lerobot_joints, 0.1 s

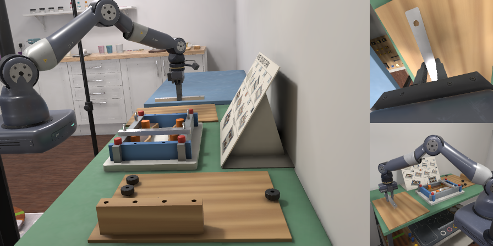R joints -41 66 44 0 69 39, 540 406 68, 0 0 -100, 2 -100 0, 23. Torso joints 509. Base. Camera 723 -1046 379, -11 95 -28, 99 9 -7
{"j1.pos": -40.6, "j2.pos": 66.4, "j3.pos": 44.0, "j4.pos": -0.3, "j5.pos": 69.3, "j6.pos": 39.5, "grip.pos": 21, "t1.pos": 508.6, "forward.pos": 0.0, "left.pos": 0.0, "turn_left.pos": 0.0}

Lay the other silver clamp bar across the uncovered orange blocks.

{"j1.pos": -37.0, "j2.pos": 59.8, "j3.pos": 55.0, "j4.pos": -0.3, "j5.pos": 65.0, "j6.pos": 36.1, "grip.pos": 0, "t1.pos": 508.6, "forward.pos": 0.1, "left.pos": 0.2, "turn_left.pos": 0.0}
